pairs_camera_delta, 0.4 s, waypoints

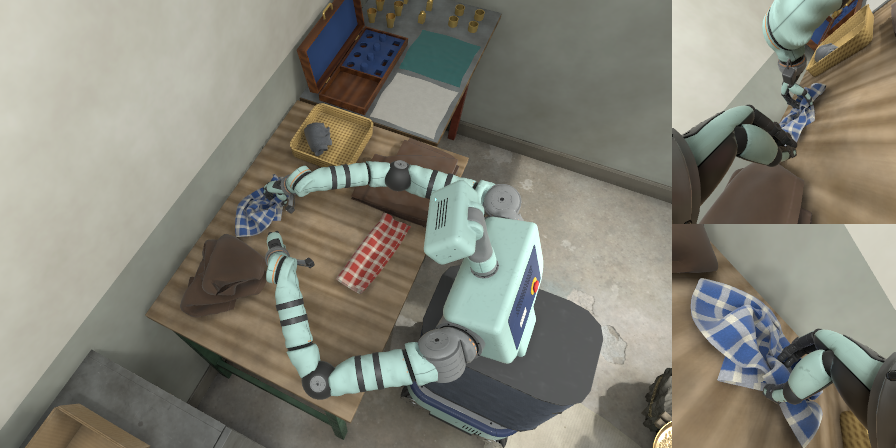R -195 -79 1582, -4 45 89, -88 -45 19, 37, tips 13 15 104, 18 64 105, 4 65 105. L -171 66 1420, -6 23 97, 36 91 -20, 0, tips 12 -35 104, 18 -42 105, 3 -41 105. Base. Camera 2148, -5 -50 -86

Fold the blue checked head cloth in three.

R: position x=+0 y=+0 z=+0 grip=-11 thumb thumb_x=+0 thumb_y=+5 thumb_z=+0 index index_x=+0 index_y=-8 index_z=+0 middle middle_x=+0 middle_y=-6 middle_z=+0 | L: position x=+0 y=+0 z=+0 thumb thumb_x=+0 thumb_y=-3 thumb_z=-1 index index_x=+0 index_y=+2 index_z=-1 middle middle_x=+0 middle_y=+1 middle_z=+0 | base forward=+0 left=+0 turn_left=+0.0
